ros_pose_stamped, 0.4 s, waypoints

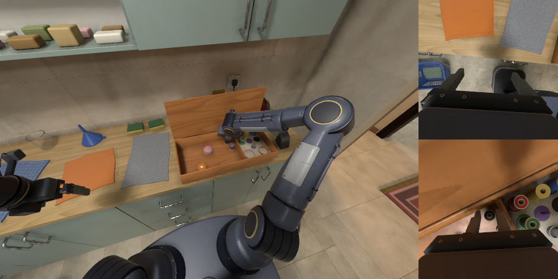R 539 -275 66, 43 -18 -88, -38 -93 0, 34. L 315 362 221, 26 0 -97, 0 -100 0, 110. Base. Head -16 49. Camera 47 -22 657, 63 -19 -75, -28 -96 0
right_pose: {position: {x: 0.5394, y: -0.2754, z: 0.0659}, orientation: {x: 0.953, y: -0.187, z: 0.235, w: 0.046}}
right_gripper: {position: 0.0336}
left_pose: {position: {x: 0.3146, y: 0.3617, z: 0.2210}, orientation: {x: 0.992, y: 0.002, z: 0.129, w: 0.001}}
left_gripper: {position: 0.1100}
base: {forward: 0.0000, left: 0.0000, turn_left: 0.000}
head: {pan: -0.286, tilt: 0.848}

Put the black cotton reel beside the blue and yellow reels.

right_pose: {position: {x: 0.5389, y: -0.2767, z: 0.0405}, orientation: {x: 0.951, y: -0.191, z: 0.239, w: 0.048}}
left_pose: {position: {x: 0.3146, y: 0.3617, z: 0.2211}, orientation: {x: 0.992, y: 0.002, z: 0.129, w: 0.001}}
base: {forward: 0.0001, left: 0.0000, turn_left: 0.000}
